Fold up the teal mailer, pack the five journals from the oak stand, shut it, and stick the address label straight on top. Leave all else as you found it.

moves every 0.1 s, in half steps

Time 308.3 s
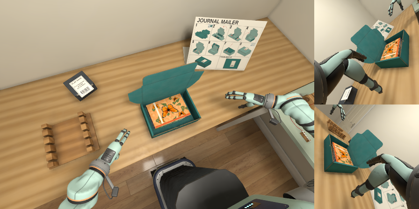C568 R605645313461590518418457537081t513490603i518588605m504589605e695629251 L478645265518591538463542417080t513511603i518411604m504410605e447579168

hold
hold
hold
hold
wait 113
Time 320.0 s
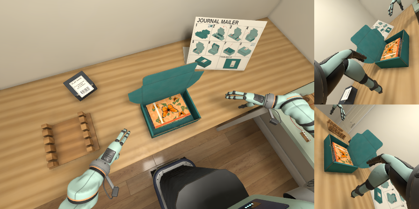C568 R605645313461590518418457537081t512490603i518588605m504589605e695629251 L478645265518591538463542417080t513511603i518411604m504410605e447579168

R496496498
R479486498500506500500
R456474497500514500500
R433464496500522500500e471498555
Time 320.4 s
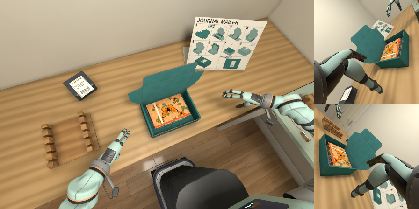C568 R598642313463591521420458543081t513490603i518588605m504589605e694627255 L478645265517591538463542417080t513511603i518411604m504410605e447579168

R418458495500526500500e450512575
R412452497500526500500e432516588
R412450497500526500500e414516593
R413450495501528502500
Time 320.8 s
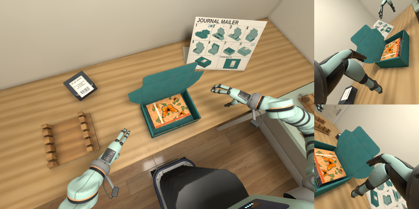C568 R579632313469591527431459559081t513490603i518588605m504589605e680630273 L478645265517591538463542417080t513511603i518411604m504410605e447579168

R413452495501528502500
R413450495500526500500
R413450495500526500500
R413452495500528500500
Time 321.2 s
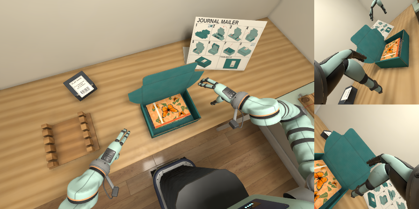C568 R560622312475591533445459572081t513490603i518588605m504589605e653627291 L478645265517591538463542417080t513511603i518411604m504410605e447579168

R413452495500528500500
R414452503500526500500
R419458514500522500500
R432468539501516502500
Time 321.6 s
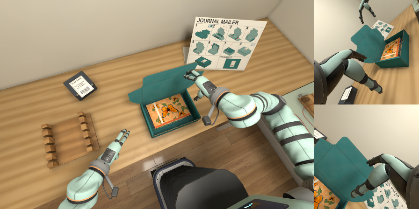C568 R541613315482591537459459581081t513490603i518588605m504589605e624618298 L478645265518591538463542417080t513511603i518411604m504410605e447579168

R448476561501510502500
R468486565
R482492554501502502500
R493496532
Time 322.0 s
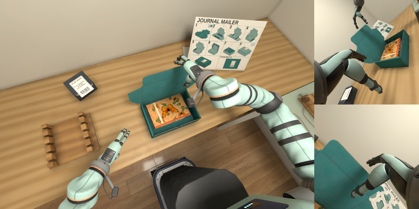C568 R533610327484591538462459583081t513490603i518588605m504589605e616613299 L478645265518591538463542417080t513511603i518411604m504410605e447579168

hold
hold
R504498499
hold
hold
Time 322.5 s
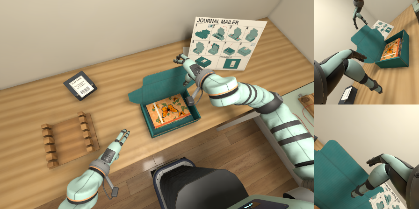C568 R533611328483591538462459583081t513490603i518588605m504589605e616613299 L478645265518591538463542417080t513511603i518411604m504410605e447579167

hold
hold
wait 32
R500512510501500502500
R497528520504500502500
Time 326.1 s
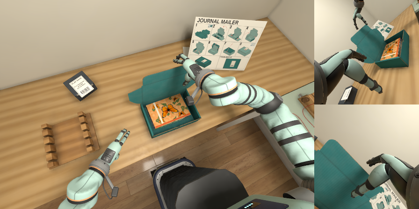C568 R532612329483591538462458583081t513490603i518588605m504589605e617614298 L478645265518591538463542417080t513511603i518411604m504410605e447579168

R495538528507498503500
R494542533508498504500
R493542532511500505500
R494538529515500507500
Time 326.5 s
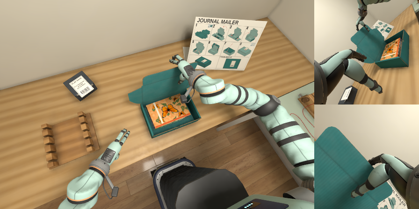C568 R530621336481588543463453580081t513490603i518588605m504589605e619619298 L478645265518591538463542417080t513511603i518411604m504410605e447579168

R495526521516500508500
R498516511519500509500
R500504503521498509500
R503498498523500511500
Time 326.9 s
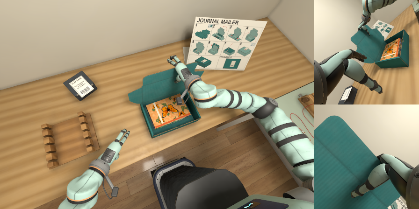C568 R529626340475580555466440572081t513490603i518588605m504589605e621623297 L478645265518591538463542417080t513511603i518411604m504410605e447579167

R504496495523500511500
R504496495523500511500e510512497
R504496492521500509500
R506498491519500509500
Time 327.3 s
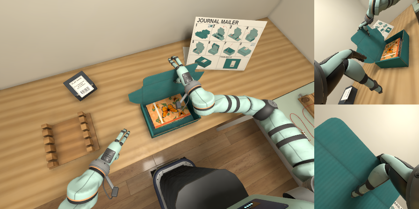C568 R529625339469567567471426561081t512489603i518588605m504589605e623627296 L478645265518591538463542417080t513511603i518411604m504410605e447579167

R506498491519500509500i500501499
R506498491519500509500
R505500489519500509500
R505502489521500509500i500503499
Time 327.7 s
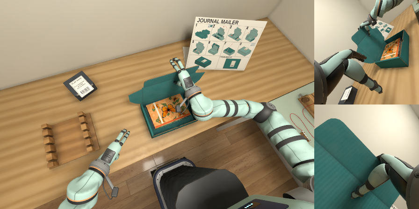C568 R529624337465555576477417550081t512488602i517587605m504589605e625630294 L478645265518591539463542417080t513511603i518411604m504410605e447579168

R506504491524500510500t501502501e505514494
R506506491524500510500t501503501i501503499e505514494
R504510492523500511500t502504501e503516493
R503514493524500513500
